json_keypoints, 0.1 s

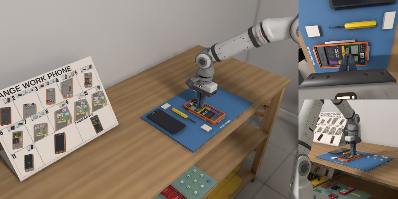R 588 -48 36, -1 1 -100, 96 -29 -1, 5. Camera 306 948 775, 39 -72 -58, -88 -47 0
{"arm": {"points": [589.0, -49.0, 155.8, 576.5, -44.7, 35.9, 600.0, -51.9, 35.7]}}

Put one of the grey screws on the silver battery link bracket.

{"arm": {"points": [588.3, -49.4, 153.5, 575.1, -45.0, 33.6, 599.9, -52.6, 33.5]}}
